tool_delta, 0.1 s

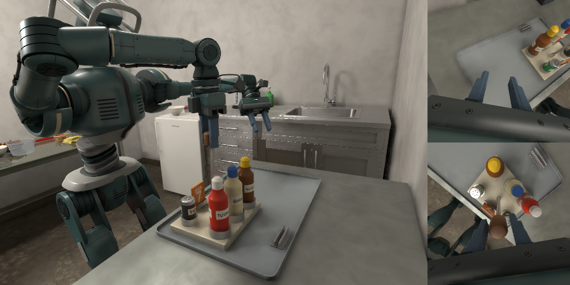R -19 165 601, 0 100 1, 43 0 -91, 40. L 161 199 855, 17 74 -65, -97 0 -25, 38. Base. Camera 390, -2 27 96, 100 6 0

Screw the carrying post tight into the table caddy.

R500500500499500445500 L500500500 B500500500
